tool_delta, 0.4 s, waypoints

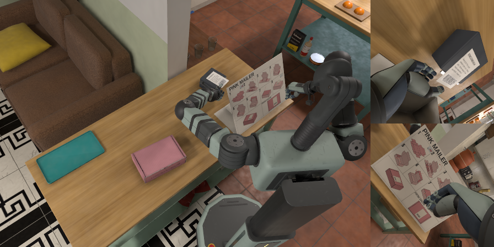R 571 1085 894, -7 100 6, -74 -9 67, 0, tips 12 40 100, 21 42 106, 3 40 104, -11 42 102. L 259 1218 1056, 53 10 84, 5 -100 8, 31, tips 13 -18 105, 18 -61 105, 4 -61 105, -11 -61 102. Base. Camera 2120, 4 83 55, 100 -5 0

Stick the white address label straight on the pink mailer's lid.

R500500500500500500501t497497500i500500500m500501500r500500500 L503500532500500500494t500494499i500503500m500501500r500505500 B500500500
